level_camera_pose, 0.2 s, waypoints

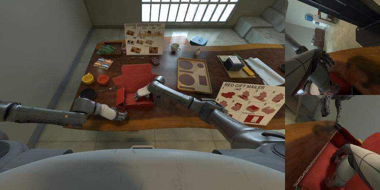R -2 733 423, 0 100 7, -100 1 -10, 61, tips 12 14 134, 25 93 136, 6 88 135, -12 89 132. L -156 648 274, 35 77 54, -82 -3 57, 64, tips 12 -11 134, 25 -91 135, 7 -91 135, -11 -92 131. Base. Head 0 57. Camera 756, 0 84 54, 100 0 0
R500683356500600507400501490061t500500500i500500500m500500500r500500500 L461662319535577554418497557064t500500500i500500500m500500500r500500500 B500500500 E500500

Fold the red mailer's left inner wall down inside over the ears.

R504683356500600507400501491059i500496499 L452670319534578553419495559064 E501500
